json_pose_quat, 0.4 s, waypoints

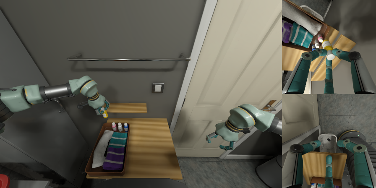R 397 -424 183, 9 0 -100, -86 51 -8, 51, tips 0 -34 147, 29 17 146, -29 17 147. L 570 256 260, 30 0 -95, 49 86 15, 17, tips 0 19 146, 12 -7 146, -14 -8 146. Base. Head 0 35. Camera 114 -1 708, 82 0 -58, 0 -100 0
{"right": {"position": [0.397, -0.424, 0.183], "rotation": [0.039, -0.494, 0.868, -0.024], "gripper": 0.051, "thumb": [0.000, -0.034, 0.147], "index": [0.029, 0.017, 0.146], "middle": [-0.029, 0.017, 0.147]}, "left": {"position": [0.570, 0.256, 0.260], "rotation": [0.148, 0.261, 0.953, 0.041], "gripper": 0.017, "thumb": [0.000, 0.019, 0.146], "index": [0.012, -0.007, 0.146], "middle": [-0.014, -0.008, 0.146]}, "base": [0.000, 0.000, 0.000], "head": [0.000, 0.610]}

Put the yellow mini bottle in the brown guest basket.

{"right": {"gripper": 0.052, "middle": [-0.029, 0.017, 0.146]}, "left": {"position": [0.568, 0.277, 0.153], "rotation": [0.100, 0.262, 0.959, 0.028], "gripper": 0.002, "thumb": [0.000, 0.011, 0.143], "index": [0.008, -0.004, 0.144], "middle": [-0.005, 0.002, 0.140]}, "head": [-0.002, 0.610]}
